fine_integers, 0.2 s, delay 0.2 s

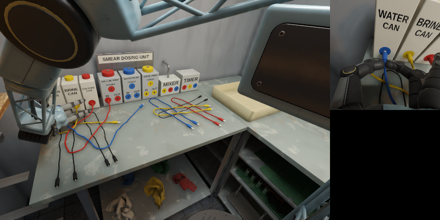R 928 340 844, 87 -32 -37, -29 -95 14, 1, tips 0 -14 159, 30 125 156, 0 11 161, -30 125 157. Camera 119 391 1332, 59 -58 -56, -67 -74 7
92782,34002,84381,23795,-2381,15712,109,0,-1374,15881,3034,12509,15648,0,1065,16115,-3034,12488,15658

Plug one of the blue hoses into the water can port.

94523,33471,84667,23786,-2390,15714,0,0,-1009,15593,3034,11788,16257,0,340,15731,-3034,11817,16235
